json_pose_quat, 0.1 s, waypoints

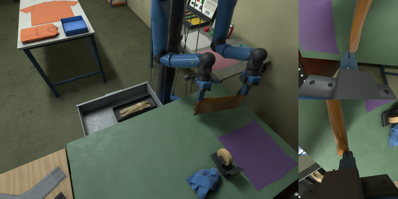R 440 -131 332, 28 -9 -95, 92 -26 30, 2. L 515 131 332, 28 -9 -96, -92 26 -30, 3. Base. Camera 813 -635 1007, -56 28 -78, 43 90 2
{"right": {"position": [0.440, -0.131, 0.332], "rotation": [0.122, 0.789, 0.596, 0.088], "gripper": 0.002}, "left": {"position": [0.515, 0.131, 0.332], "rotation": [0.087, -0.596, 0.789, -0.122], "gripper": 0.003}, "base": [0.000, 0.000, 0.000]}

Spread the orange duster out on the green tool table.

{"right": {"position": [0.440, -0.130, 0.333], "rotation": [0.121, 0.787, 0.598, 0.087], "gripper": 0.000}, "left": {"position": [0.515, 0.132, 0.332], "rotation": [0.087, -0.598, 0.788, -0.121], "gripper": 0.005}}
